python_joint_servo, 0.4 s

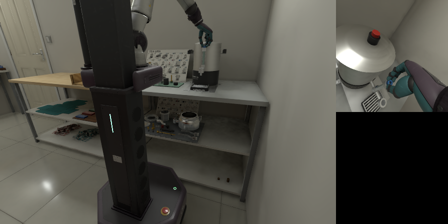R joints 29 21 12 91 -39 45 65, 562 -228 1069, 3 3 -100, 51 -86 -1, 9, tips 15 33 124, 24 56 126, 7 59 125, -10 43 56, -22 41 51. Torso joints 664. Base. Camera -598 -419 1044, 86 35 -37, 37 -93 -2
arm.servo_j([0.499, 0.365, 0.218, 1.592, -0.672, 0.778, 1.128])
arm.gripper.move(0.009)
arm.move_thumb(0.015, 0.033, 0.124)
arm.move_index(0.024, 0.056, 0.126)
arm.move_middle(0.007, 0.059, 0.125)
arm.move_ring(-0.010, 0.043, 0.056)
arm.move_little(-0.022, 0.041, 0.051)
torso.move(0.664)
base.move(0.000, 0.000, 0.000)

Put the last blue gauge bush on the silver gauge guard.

arm.servo_j([0.505, 0.356, 0.222, 1.580, -0.658, 0.796, 1.108])
arm.gripper.move(0.000)
arm.move_thumb(0.017, 0.044, 0.121)
arm.move_index(0.022, 0.050, 0.124)
arm.move_middle(0.007, 0.056, 0.124)
arm.move_ring(-0.010, 0.044, 0.056)
arm.move_little(-0.021, 0.041, 0.051)
